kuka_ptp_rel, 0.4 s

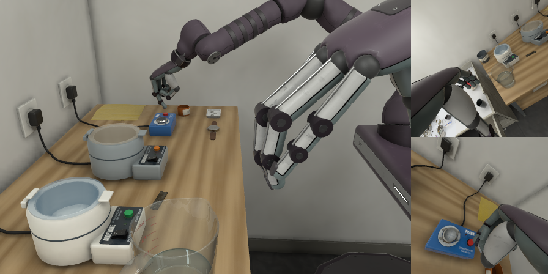R joints 13 47 24 79 -77 40 60, 798 -248 893, 0 0 -100, 97 -23 0, 0, tips 22 46 89, 15 43 141, 6 34 82, -9 32 70, -22 32 63. L joints -69 -30 -64 94 -47 62 0, 489 534 1118, 0 0 -100, -100 0 0, 114, tips 15 24 137, 21 -109 141, 4 -109 141, -13 -110 136, -28 -111 118. Torso joints 448. Camera 598 791 1259, 6 -91 -42, -100 -6 0

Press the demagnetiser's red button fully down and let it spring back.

R: PTP_REL {A1 -0.14, A2 0.86, A3 -1.35, A4 0.56, A5 -1.42, A6 -1.53, A7 1.80}
R: SET_middle({middle_x 0.1, middle_y 0.9, middle_z -1.7})
